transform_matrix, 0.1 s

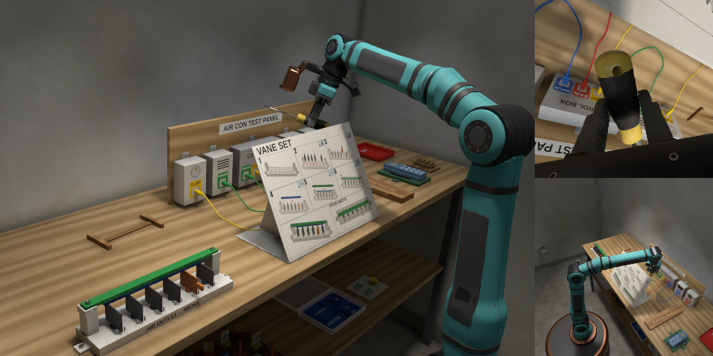R 688 -87 262, 22 22 -95, -71 71 0, 33. Base. Camera -306 1039 649, 67 -65 -36, -67 -74 6
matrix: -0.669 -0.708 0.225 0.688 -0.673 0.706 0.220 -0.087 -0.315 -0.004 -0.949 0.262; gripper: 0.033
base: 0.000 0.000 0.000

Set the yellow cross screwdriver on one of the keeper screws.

matrix: -0.443 -0.842 0.308 0.681 -0.804 0.525 0.279 -0.016 -0.397 -0.124 -0.910 0.277; gripper: 0.023
